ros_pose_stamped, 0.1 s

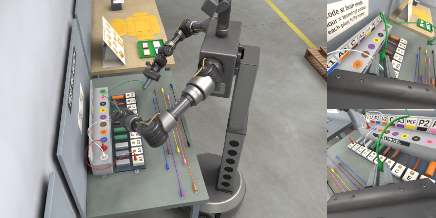R 518 -58 208, 32 80 -51, 93 -36 1, 12. L 584 265 254, 57 -64 -52, -74 -67 1, 12. Base. Camera -44 1451 1494, 20 -70 -68, -97 -26 -2
right_pose: {position: {x: 0.5176, y: -0.0577, z: 0.2081}, orientation: {x: -0.717, y: -0.491, z: -0.410, w: 0.277}}
right_gripper: {position: 0.0122}
left_pose: {position: {x: 0.5844, y: 0.2650, z: 0.2545}, orientation: {x: 0.797, y: -0.352, z: 0.448, w: 0.201}}
left_gripper: {position: 0.0122}
base: {forward: 0.0000, left: 0.0000, turn_left: 0.000}

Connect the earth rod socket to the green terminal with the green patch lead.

right_pose: {position: {x: 0.5164, y: -0.0578, z: 0.2087}, orientation: {x: -0.717, y: -0.491, z: -0.411, w: 0.276}}
right_gripper: {position: 0.0002}
left_pose: {position: {x: 0.5829, y: 0.2642, z: 0.2556}, orientation: {x: 0.797, y: -0.352, z: 0.449, w: 0.201}}
left_gripper: {position: 0.0000}
base: {forward: 0.0212, left: -0.0011, turn_left: -0.106}
